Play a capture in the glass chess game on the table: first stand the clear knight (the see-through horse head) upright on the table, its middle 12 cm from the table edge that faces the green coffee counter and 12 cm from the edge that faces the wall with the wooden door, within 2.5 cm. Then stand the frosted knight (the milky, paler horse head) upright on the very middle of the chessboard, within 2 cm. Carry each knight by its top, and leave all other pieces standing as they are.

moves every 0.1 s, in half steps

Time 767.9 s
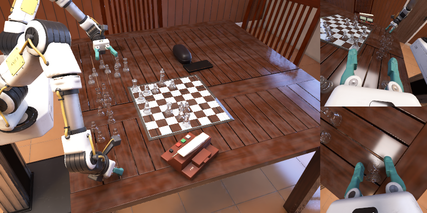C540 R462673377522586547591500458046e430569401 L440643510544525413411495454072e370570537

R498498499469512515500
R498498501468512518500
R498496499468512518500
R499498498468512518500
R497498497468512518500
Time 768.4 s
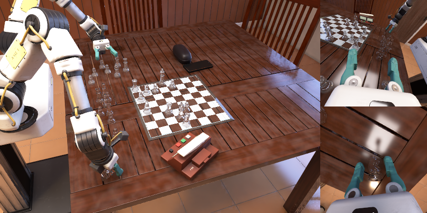C540 R462672377513596524586501450046e426566412 L440643510544525413411495454072e370570537

R499498498468512518500
R498498499468512520500
R498498499469512522500
R497498497471512521500
R497498497471512521500
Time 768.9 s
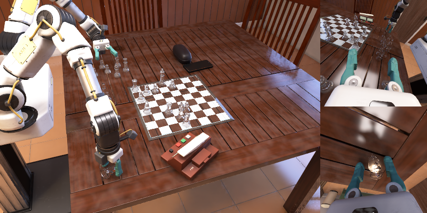C540 R462672376498600498581501441046e427571427 L440643510544525413411495454072e370570537

R497498497471512521500
R498498499469512524500
R498498499471512523500
R498500499471512523500
R496500499474512524500
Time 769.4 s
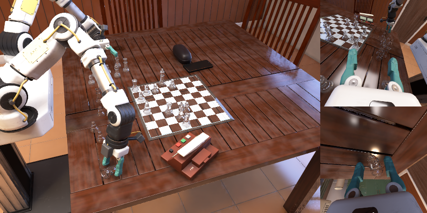C540 R462672376476594474574500433046e429583440 L440643510544525413411495454072e370570537

R496500499476512524500
R498500499484508515500
hold
hold
R498498499500500500500
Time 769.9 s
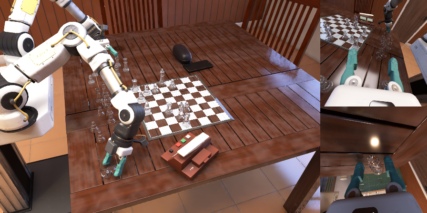C540 R461672376465587465570500428046e431590444 L440643510544525413411495454072e370570537

hold
R500500500
R501504502
R501506502501500502460
R500504500501500502460
R499502498500500500460
